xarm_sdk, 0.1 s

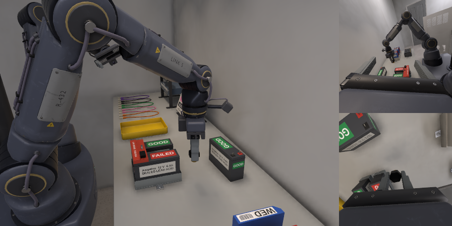R 465 -189 146, -1 0 -100, -39 -92 0, 31. L 323 243 391, 10 -99 -7, -92 -6 -39, 110. Camera 209 -689 484, 32 88 -35, 93 -36 -4
right.set_servo_cartesian([465.2, -189.2, 146.2, 180.0, 0.3, -23.0])
right.set_gripper_position(243)
left.set_servo_cartesian([322.5, 242.7, 391.1, -100.1, -66.5, -165.2])
left.set_gripper_position(850)

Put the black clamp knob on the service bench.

right.set_servo_cartesian([471.2, -197.7, 120.6, 179.8, -0.1, -32.0])
right.set_gripper_position(166)
left.set_servo_cartesian([322.8, 242.9, 391.1, -100.1, -66.4, -165.2])
